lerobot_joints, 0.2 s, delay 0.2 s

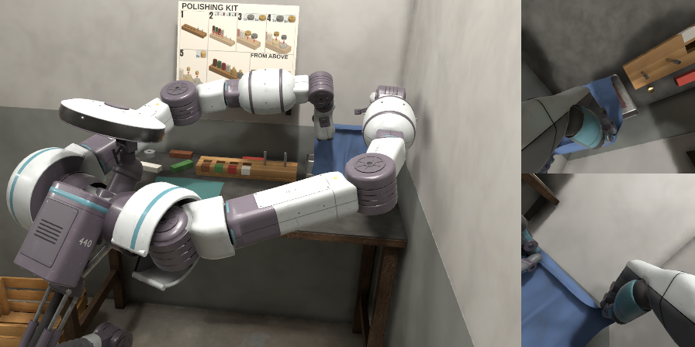R joints -26 128 79 70 101 -35 -14, 1046 -383 1022, 50 3 -87, 77 45 46, 0, tips 20 50 154, 30 61 154, 6 61 155. L joints 151 -6 -92 57 75 -83 -85, 961 -208 992, 88 33 -34, 20 38 90, 0, tips 18 -54 152, 33 -62 155, 6 -62 154. Torso joints 166. Base. Camera -586 -866 1582, 78 46 -43, 52 -85 3
{"right_j1.pos": -26.2, "right_j2.pos": 128.4, "right_j3.pos": 79.1, "right_j4.pos": 70.5, "right_j5.pos": 101.4, "right_j6.pos": -34.9, "right_j7.pos": -13.8, "right_grip.pos": 0, "right_thumb_x.pos": 19.9, "right_thumb_y.pos": 49.7, "right_thumb_z.pos": 153.6, "right_index_x.pos": 30.4, "right_index_y.pos": 60.8, "right_index_z.pos": 154.3, "right_middle_x.pos": 6.3, "right_middle_y.pos": 61.2, "right_middle_z.pos": 154.9, "left_j1.pos": 150.7, "left_j2.pos": -6.4, "left_j3.pos": -92.1, "left_j4.pos": 57.0, "left_j5.pos": 74.7, "left_j6.pos": -82.8, "left_j7.pos": -84.8, "left_grip.pos": 0, "left_thumb_x.pos": 18.3, "left_thumb_y.pos": -53.6, "left_thumb_z.pos": 152.4, "left_index_x.pos": 33.2, "left_index_y.pos": -61.5, "left_index_z.pos": 154.7, "left_middle_x.pos": 6.3, "left_middle_y.pos": -62.5, "left_middle_z.pos": 153.7, "t1.pos": 166.4, "forward.pos": 0.0, "left.pos": 0.0, "turn_left.pos": 0.0}

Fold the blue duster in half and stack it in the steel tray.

{"right_j1.pos": -27.7, "right_j2.pos": 129.7, "right_j3.pos": 80.1, "right_j4.pos": 68.4, "right_j5.pos": 102.9, "right_j6.pos": -33.1, "right_j7.pos": -15.9, "right_grip.pos": 0, "right_thumb_x.pos": 23.9, "right_thumb_y.pos": 73.4, "right_thumb_z.pos": 144.8, "right_index_x.pos": 29.2, "right_index_y.pos": 46.1, "right_index_z.pos": 148.4, "right_middle_x.pos": 6.8, "right_middle_y.pos": 53.6, "right_middle_z.pos": 150.9, "left_j1.pos": 150.4, "left_j2.pos": -6.6, "left_j3.pos": -93.0, "left_j4.pos": 55.8, "left_j5.pos": 72.8, "left_j6.pos": -81.5, "left_j7.pos": -85.5, "left_grip.pos": 0, "left_thumb_x.pos": 23.6, "left_thumb_y.pos": -73.0, "left_thumb_z.pos": 144.9, "left_index_x.pos": 29.1, "left_index_y.pos": -46.2, "left_index_z.pos": 148.4, "left_middle_x.pos": 6.7, "left_middle_y.pos": -56.7, "left_middle_z.pos": 151.0, "t1.pos": 166.4, "forward.pos": 0.0, "left.pos": 0.0, "turn_left.pos": 0.0}
